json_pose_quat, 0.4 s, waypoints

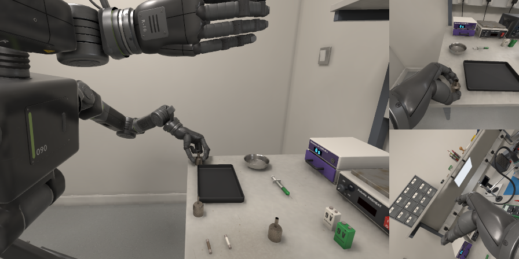R 527 -150 427, 82 56 9, 56 -83 3, 96, tips 15 -12 123, 21 106 124, 4 106 125, -13 107 122, -28 104 102. L 489 181 21, 17 -60 -78, -96 -27 0, 24, tips 15 -28 124, 24 -66 125, 6 -68 125, -10 -40 66, -21 -39 60. Camera 470 -493 351, 1 95 -30, 100 -2 -1
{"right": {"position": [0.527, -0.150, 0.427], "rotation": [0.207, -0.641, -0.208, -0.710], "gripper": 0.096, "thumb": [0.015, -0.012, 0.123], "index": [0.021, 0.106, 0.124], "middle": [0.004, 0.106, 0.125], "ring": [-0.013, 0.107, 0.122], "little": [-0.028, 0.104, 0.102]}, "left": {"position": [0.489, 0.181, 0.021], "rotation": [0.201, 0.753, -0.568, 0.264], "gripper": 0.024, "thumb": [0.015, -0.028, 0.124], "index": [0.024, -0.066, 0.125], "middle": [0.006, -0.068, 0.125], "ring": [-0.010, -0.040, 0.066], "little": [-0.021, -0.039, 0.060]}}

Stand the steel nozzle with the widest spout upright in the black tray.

{"right": {"rotation": [0.207, -0.640, -0.208, -0.710]}, "left": {"position": [0.490, 0.180, 0.037], "gripper": 0.005, "thumb": [0.016, -0.045, 0.120], "index": [0.023, -0.057, 0.123], "middle": [0.005, -0.059, 0.123], "ring": [-0.010, -0.040, 0.061], "little": [-0.020, -0.039, 0.056]}}
